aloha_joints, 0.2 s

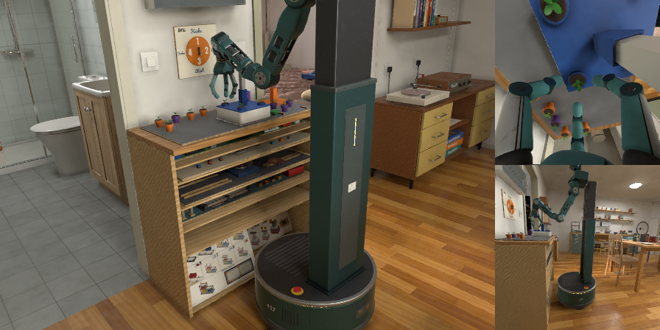R joints -15 22 107 -30 -107 -134, 488 67 942, -6 8 -99, -70 70 10, 55, tips 0 -36 152, 31 18 153, -31 18 152. Torso joints 713. Base. Camera -976 1150 1307, 72 -59 -37, -65 -76 -4
[-0.256, 0.380, 1.862, -0.524, -1.863, -2.346, 0.37, 0.000, -0.036, 0.152, 0.031, 0.018, 0.153, -0.031, 0.018, 0.152, 0.713, 0.000, 0.000, 0.000]

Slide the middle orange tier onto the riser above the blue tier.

[-0.269, 0.421, 1.920, -0.580, -1.881, -2.374, 0.38, 0.000, -0.036, 0.152, 0.031, 0.018, 0.153, -0.031, 0.018, 0.152, 0.713, 0.000, 0.000, 0.000]
